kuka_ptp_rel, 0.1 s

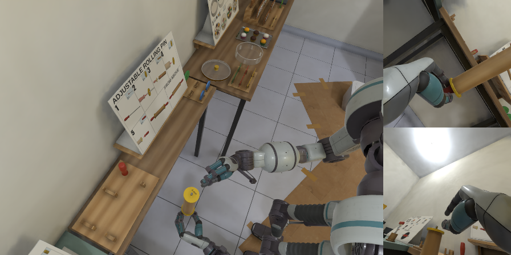R joints 14 20 -30 115 -24 30 50, 496 93 914, 51 85 -13, 18 5 98, 5, tips 21 40 153, 24 76 155, 9 54 87. L joints 8 30 -29 90 39 31 74, 528 159 644, 57 -82 2, -82 -57 0, 18, tips 21 -38 153, 29 -74 155, 6 -78 155. Torso joints 470. Base. Camera 447 449 1804, 19 -52 -83, -91 -42 6

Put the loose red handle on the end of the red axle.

R: GRIP(4.8)
L: GRIP(3.0)
